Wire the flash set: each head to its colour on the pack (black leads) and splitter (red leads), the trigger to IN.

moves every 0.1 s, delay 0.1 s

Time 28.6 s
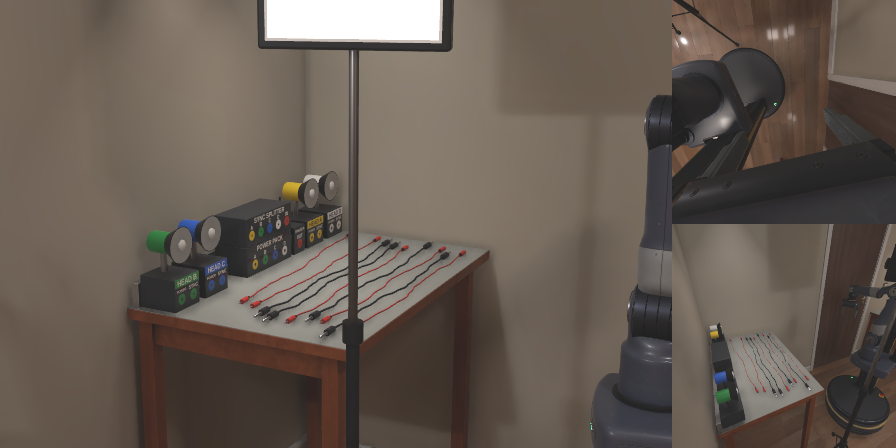C514 R691638762500600500527500596110e650568689

hold
B501497499
B505489497
B509477495
B513466493
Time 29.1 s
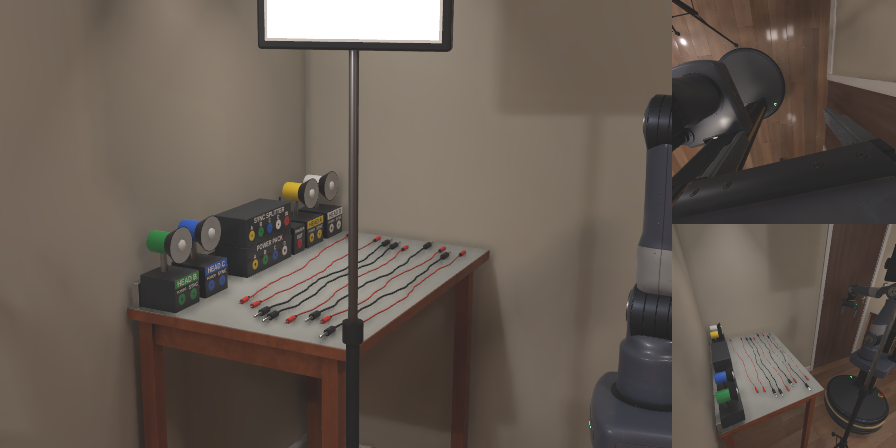C514 R691638765500600500527500596110e650568691

B517457491
B520450489
B522445487
B524441486
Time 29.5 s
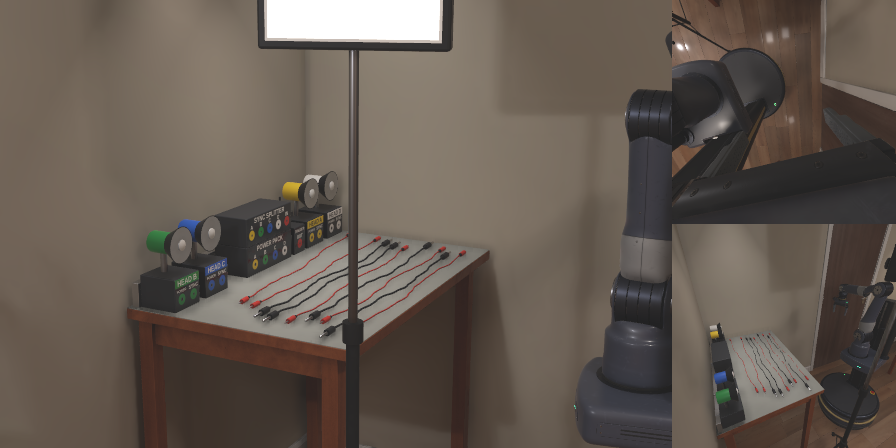C514 R690638786500600500530500595110e648568711

B524440486
B522443487
B521445488
B520450489
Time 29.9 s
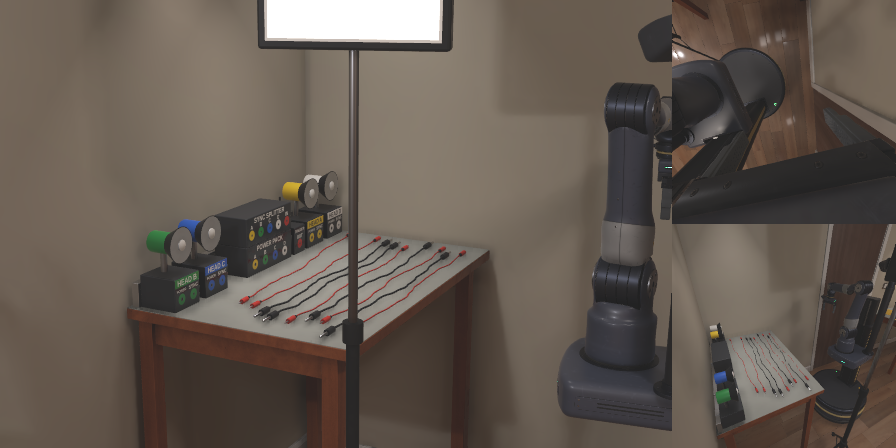C514 R691638813500600500534501594110e646568739

B517458491
B513468493
B509479495
B504490497
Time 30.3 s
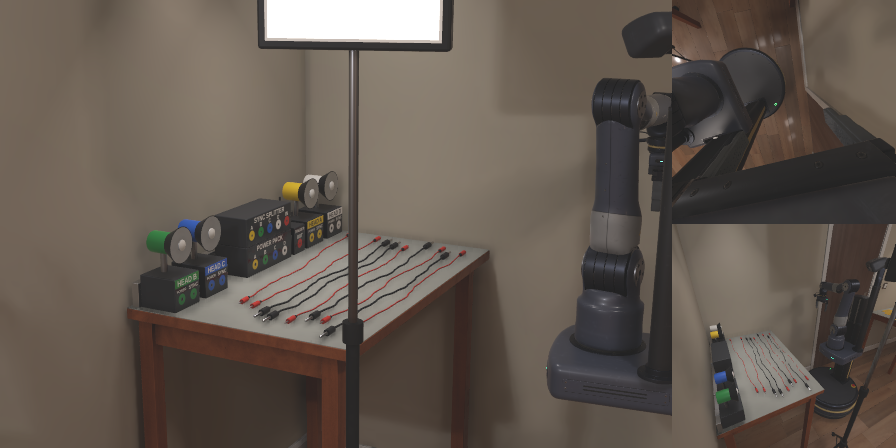C514 R692638831500600499536501593110e645568760

B504497498
B513498497
B526496495
B537494492
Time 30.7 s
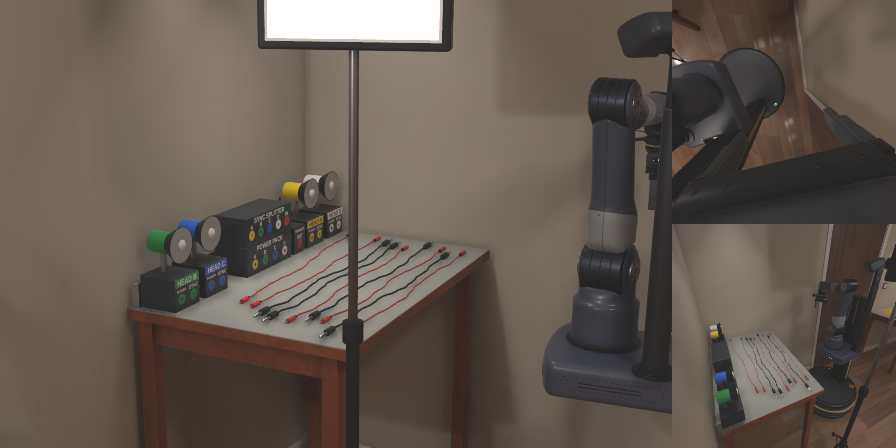C514 R690638833499600500537500593110e643568764

B546492490
B554491488
B558490487
R500500500 B562489485
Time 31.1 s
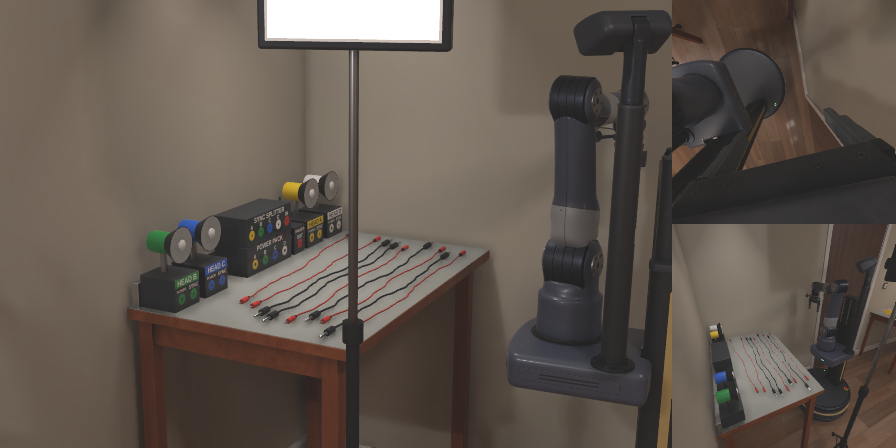C514 R673638843500600500540500592110e626568775

B562489485
B561490486
B557491488
B551491489
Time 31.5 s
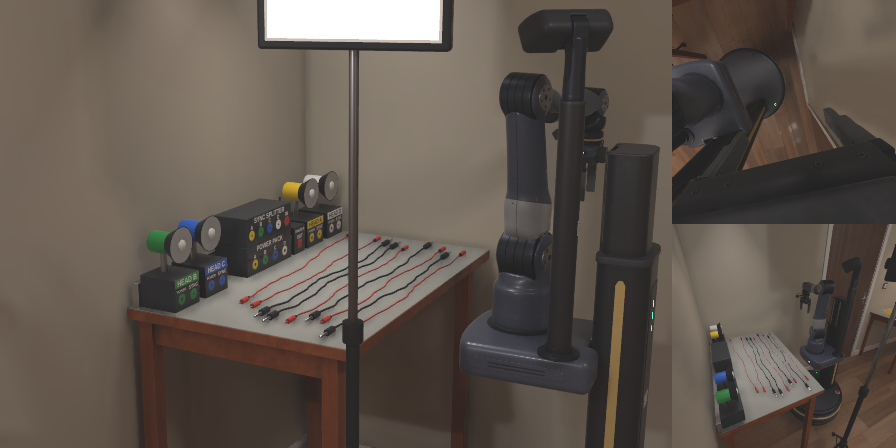C514 R653638857500600500544500590110e603568791

B541493490
B532495492
B520497495
B508498498
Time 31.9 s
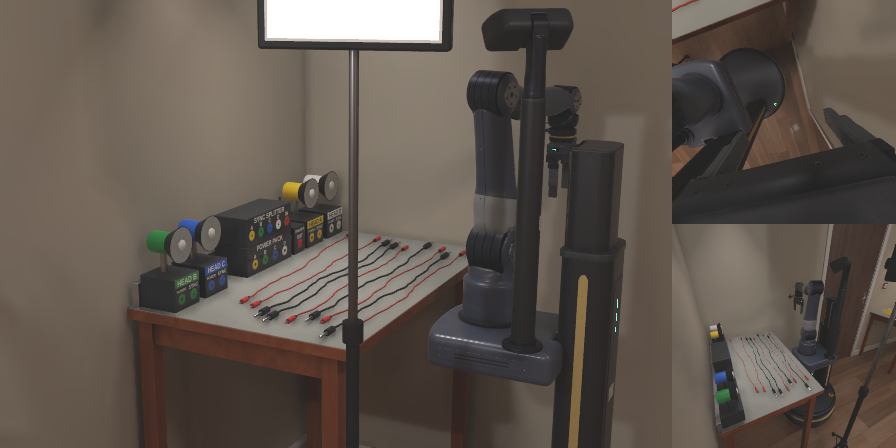C514 R642638866500600499547501588110e587568803

hold
hold
hold
hold
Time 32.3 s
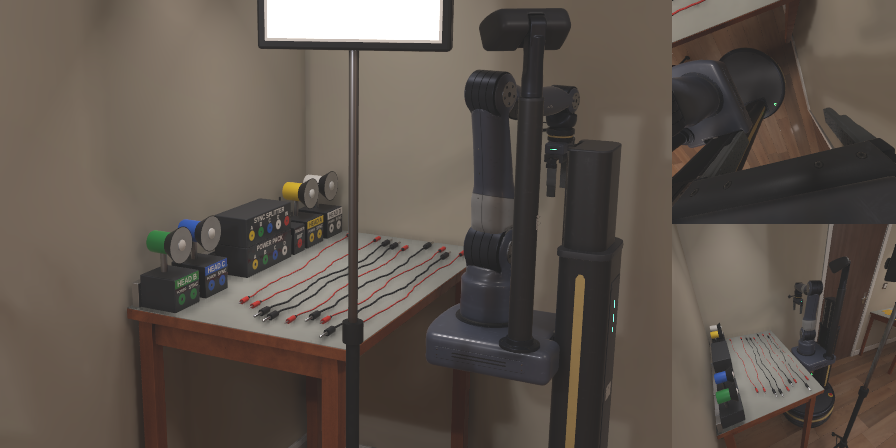C514 R641638867500600500547500588110e586568804

R490502506501503500460
R479504511502508501460
R470506517504515501460
R464508521506520502460
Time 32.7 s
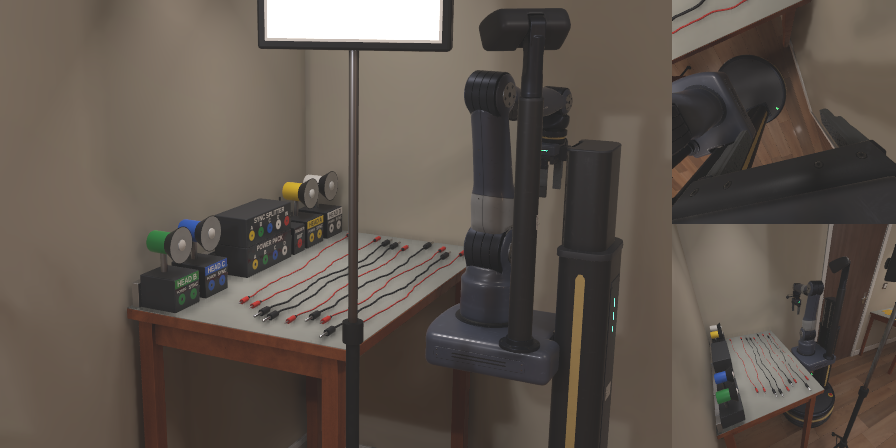C514 R635640870499600502555499584096e585568803

R460510523507523502460
R458511524507525503460
R457512525507526503460
R457514525507526503464
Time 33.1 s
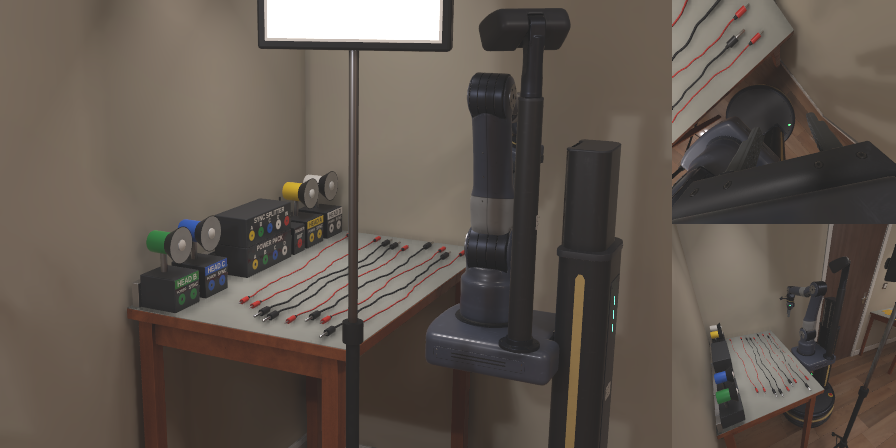C514 R617644881499599512581494559060e585568797

R459515524507526503500
R459517524507526503500
R460518524507526503500
R461520524508526503500
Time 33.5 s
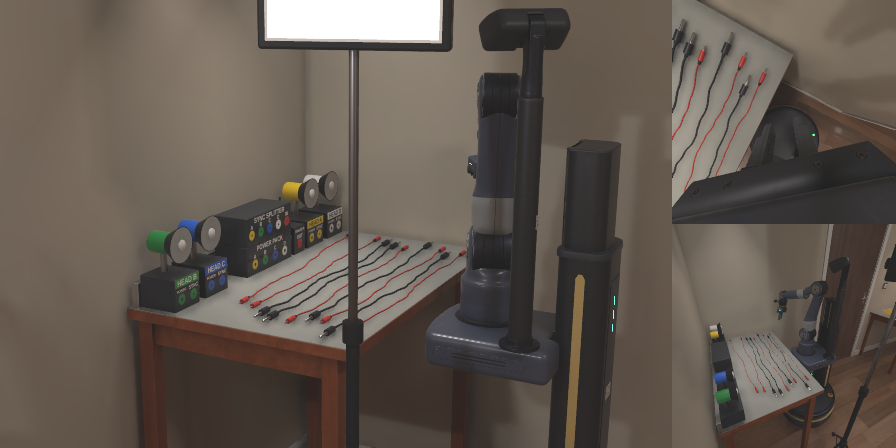C514 R599651891503598521597492523028e590568797

R462523523508526503500
R464526521507525503500
R467530520507525502500
R471534518507524502500
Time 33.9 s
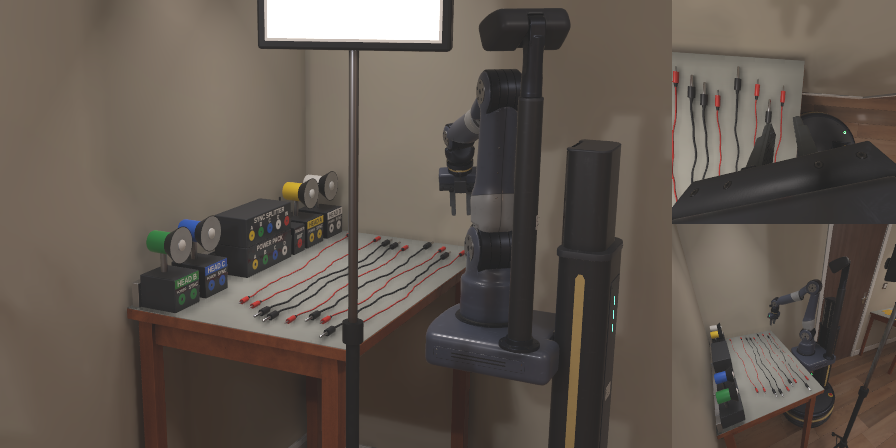C514 R583662901510595530598495483028e592567808

R477537514506521503500
R484537510505516502500
R491530506503509501500
R496522502501503501500
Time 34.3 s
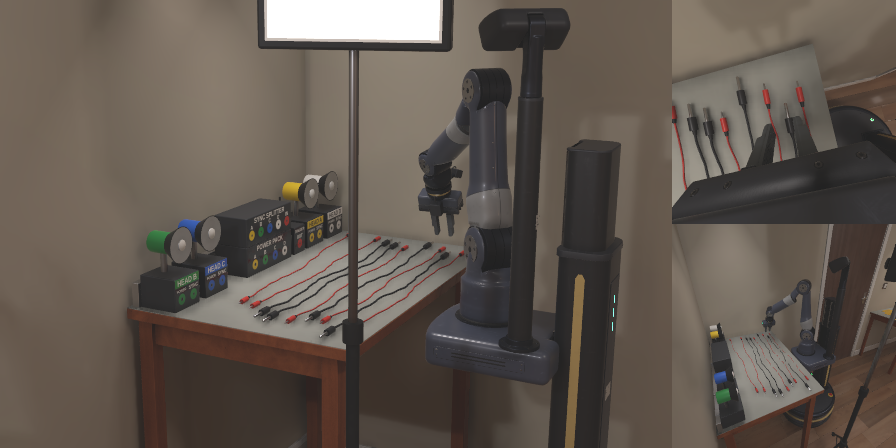C514 R574678906517593533590499456028e586568824

R499512500
hold
hold
hold
hold
